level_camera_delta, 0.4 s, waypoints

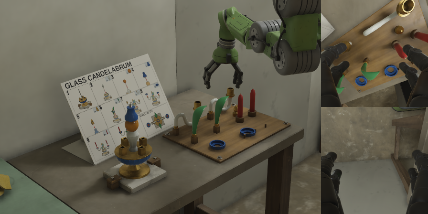R 603 717 2071, 0 100 0, -77 0 -64, 126, tips 18 -74 147, 18 74 147, -18 74 147, -18 -74 147. L 210 739 1895, -9 99 7, 98 8 17, 98, tips 18 57 147, 18 -57 147, -18 -57 146, -18 57 146. Base. Camera 1692, -1 40 92, 100 3 0

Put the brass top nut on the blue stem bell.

R499500500500499500500i500500500m500500500 L540550550509437497501t500500500i500500500m500500500r500500500 B500500500
